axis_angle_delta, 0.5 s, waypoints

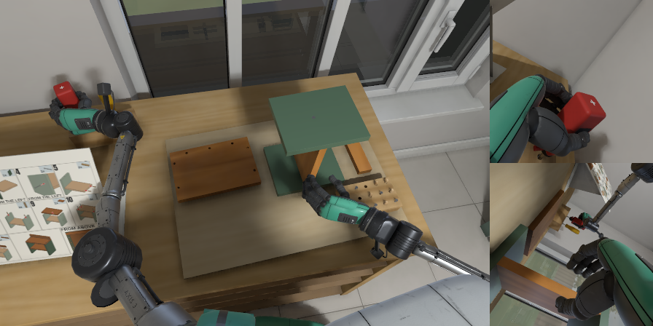R 466 23 143, 93 31 -20, -32 95 0, 45, tips 15 17 125, 21 77 126, 4 76 125, -12 77 122, -28 79 109. L 625 702 184, 77 58 -28, 58 -81 -9, 38, tips 20 -18 125, 21 -71 125, 4 -70 125, -13 -69 121, -27 -65 109. Base. Camera 77 178 880, 50 4 -87, 10 -100 1

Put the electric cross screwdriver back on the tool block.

right position: -0.1 0.0 0.0; rotation: 0.42 0.89 -0.19 0.1; gripper: 4.5; index: 0.0 0.0 0.0; middle: 0.0 0.0 0.0; ring: 0.0 0.0 0.0; little: 0.0 0.0 0.0
left position: 0.0 0.0 0.1; gripper: 5.0; thumb: 0.0 0.7 0.0; index: 0.0 -0.8 0.0; middle: 0.0 -0.9 0.0; ring: 0.0 -0.9 0.0; little: 0.0 -0.9 0.0
base: 0.0 0.0 0.0
